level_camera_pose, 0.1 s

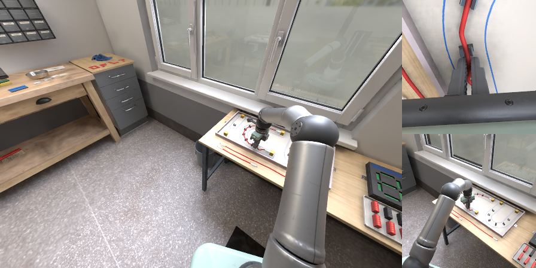R 332 636 596, 1 100 -1, 76 0 64, 5. Base. Camera 658, 0 67 74, 100 0 0
R583659399501600499576500564005 B500500500

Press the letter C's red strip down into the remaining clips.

R582659398501600499584500555020
